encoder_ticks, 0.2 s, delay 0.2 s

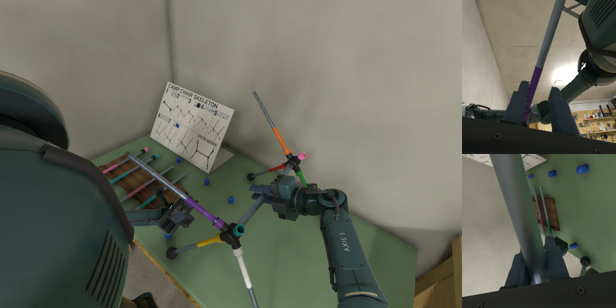R joints 61 17 -71 63 -56 65 8, 494 67 214, -25 86 -44, 12 -42 -90, 18. L joints -9 16 -20 87 -20 92 -139, 293 100 248, 0 -58 82, -91 -34 -23, 28. Torso joints 443. Base. Camera 152 -203 677, 52 60 -61, 79 -60 8
2740,2242,1240,2769,1415,2783,2140,18,1950,2232,1821,3043,1816,3097,467,28,443,0,0,2048

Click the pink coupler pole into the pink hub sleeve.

2754,2173,1240,2654,1425,2849,2077,0,1952,2232,1822,3041,1817,3097,468,28,442,-10,23,2004
